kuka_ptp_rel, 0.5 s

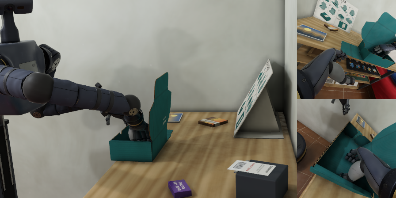R joints 86 29 -107 78 122 -46 -57, 561 -57 19, 0 -2 -100, 2 100 -2, 52, tips 15 14 125, 21 80 125, 4 80 125, -12 81 121, -28 83 109. L joints -32 22 25 127 80 -50 19, 380 250 41, 25 -85 -47, -96 -28 0, 75, tips 15 -2 125, 21 -92 126, 4 -92 125, -13 -93 122, -27 -93 108. Torso joints 665. Base. Camera 975 -1390 510, -26 94 -21, 97 25 -6

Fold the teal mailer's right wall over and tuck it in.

R: PTP_REL {A1 -0.22, A2 1.62, A3 -0.40, A4 3.95, A5 -1.59, A6 1.31, A7 1.20}
R: GRIP(52.3)
L: PTP_REL {A1 0.04, A2 0.01, A3 0.03, A4 -0.06, A5 0.03, A6 -0.05, A7 -0.02}
L: GRIP(75.5)
